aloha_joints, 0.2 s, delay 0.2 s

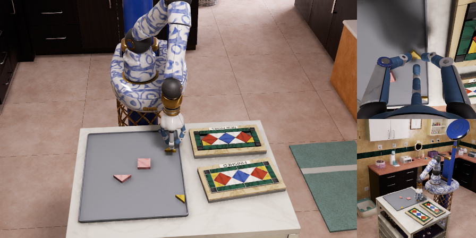R joints -48 37 -37 119 38 36 -70, 442 118 865, 0 1 -100, 59 80 1, 23, tips 0 -20 147, 17 10 147, -16 10 147. Torso joints 547. Base. Camera 1767 33 2001, -79 6 -61, 7 100 1
[-0.832, 0.642, -0.649, 2.075, 0.671, 0.637, -1.215, 0.16, 0.000, -0.020, 0.147, 0.017, 0.010, 0.147, -0.016, 0.010, 0.147, 0.547, 0.000, 0.000, 0.000]

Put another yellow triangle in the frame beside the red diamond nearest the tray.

[-0.818, 0.656, -0.644, 2.082, 0.682, 0.620, -1.216, 0.16, 0.000, -0.020, 0.147, 0.016, 0.010, 0.146, -0.017, 0.009, 0.146, 0.547, 0.000, 0.000, 0.000]
